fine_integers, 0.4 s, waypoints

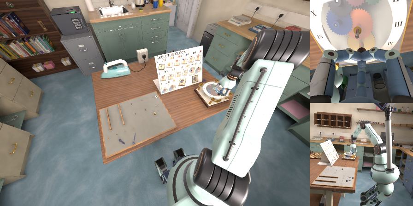R 302 -463 92, 0 -1 -100, -69 -72 1, 0, tips 0 -5 131, 6 3 131, -5 4 131. Base. Head -24 55. Camera 39 183 679, 53 -24 -82, -41 -91 0
30162,-46269,9195,29053,-11673,6,0,0,-546,13051,611,313,13058,-503,365,13083,0,0,0,-4200,9597

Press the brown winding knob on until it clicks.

30199,-46185,9229,29121,-11701,-108,2509,0,1453,11355,-1990,-1189,10260,2097,-1238,10186,5,4,2,-4180,9584
